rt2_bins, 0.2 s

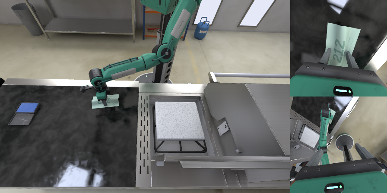R 542 90 1520, 0 0 -100, 0 -100 0, 110. L 716 178 913, 0 0 -100, -59 -80 0, 51. Camera 886 671 1623, -43 -39 -82, -71 71 3

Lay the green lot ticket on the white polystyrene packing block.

0 128 128 128 128 128 128 0 128 128 128 130 128 128 151
